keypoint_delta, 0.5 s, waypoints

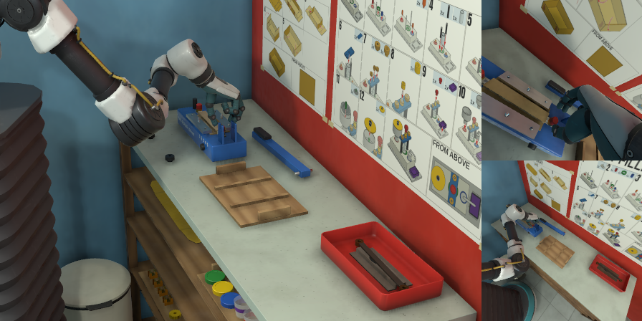R -46 763 1914, 0 100 2, 92 -1 39, 33, tips 15 23 124, 23 71 125, 7 71 125, -10 40 66, -21 39 59. Base. Camera 859, 0 42 91, 100 0 0

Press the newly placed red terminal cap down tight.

R519496505504500502495500499t500500501i500501500l500500500 B499500500
